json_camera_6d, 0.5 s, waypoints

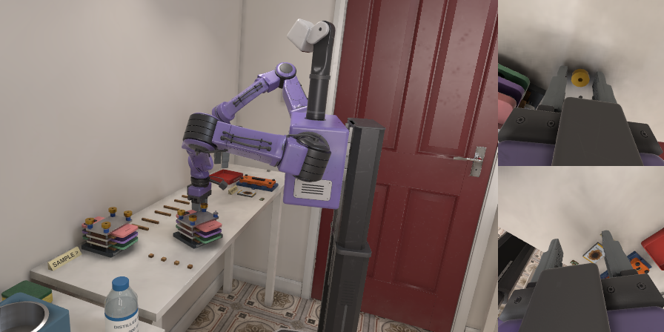R -117 -12 1508, -6 96 27, -50 -26 83, 60. L -185 185 1342, -6 96 27, 36 -23 90, 40. Base. Camera 566, 6 -96 -27
{"right": {"position": [-0.117, -0.012, 1.508], "rotation": [-0.864, 0.080, -0.497, -0.499, -0.262, 0.826], "gripper": 0.060}, "left": {"position": [-0.185, 0.185, 1.342], "rotation": [-0.932, -0.153, 0.329, 0.358, -0.234, 0.904], "gripper": 0.040}, "base": [0.000, 0.000, 0.000]}

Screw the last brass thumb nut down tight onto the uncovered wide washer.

{"right": {"position": [-0.117, -0.012, 1.508], "rotation": [-0.863, 0.080, -0.498, -0.500, -0.262, 0.825], "gripper": 0.060}, "left": {"position": [-0.185, 0.184, 1.342], "rotation": [-0.932, -0.154, 0.329, 0.357, -0.235, 0.904], "gripper": 0.020}, "base": [0.000, 0.000, 0.000]}
